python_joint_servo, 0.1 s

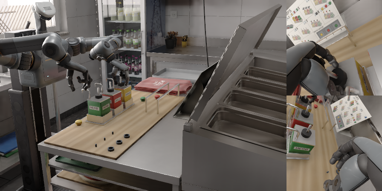R joints 81 104 -66 111 128 -63 -31, 527 -320 244, 0 0 -100, 59 81 1, 36, tips 17 21 124, 26 73 125, 6 73 125, -13 40 66. L joints 75 65 -69 135 55 -94 100, 509 98 156, -1 1 -100, -96 -27 1, 27, tips 17 -16 124, 26 -76 126, 6 -44 75, -13 -40 67. Torso joints 632. Base. Camera 1390 -1450 649, -41 86 -31, 90 43 -2
right.servo_j([1.406, 1.813, -1.156, 1.931, 2.238, -1.101, -0.533])
right.gripper.move(0.036)
right.move_thumb(0.017, 0.021, 0.124)
right.move_index(0.026, 0.073, 0.125)
right.move_middle(0.006, 0.073, 0.125)
right.move_ring(-0.013, 0.040, 0.066)
left.servo_j([1.305, 1.141, -1.203, 2.364, 0.963, -1.649, 1.753])
left.gripper.move(0.027)
left.move_thumb(0.017, -0.016, 0.124)
left.move_index(0.026, -0.076, 0.126)
left.move_middle(0.006, -0.044, 0.075)
left.move_ring(-0.013, -0.040, 0.067)
torso.move(0.632)
base.move(0.000, 0.000, 0.000)

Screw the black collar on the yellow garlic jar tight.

right.servo_j([1.405, 1.812, -1.157, 1.928, 2.239, -1.100, -0.536])
right.move_middle(0.006, 0.073, 0.124)
left.servo_j([1.308, 1.134, -1.206, 2.359, 0.966, -1.654, 1.751])
left.move_thumb(0.016, -0.016, 0.124)
